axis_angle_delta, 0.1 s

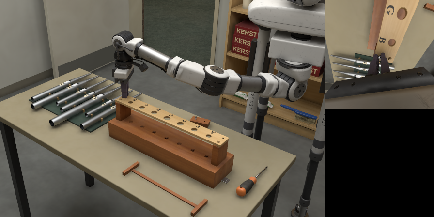R 522 -579 171, 0 0 -100, 97 26 0, 8. Base. Camera 1710 154 933, -78 -37 -51, -44 90 1

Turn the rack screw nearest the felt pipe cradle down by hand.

position: 0.1 0.0 0.0; rotation: -0.67 -0.75 0.00 0.5; gripper: 2.3
base: 0.0 0.0 0.0
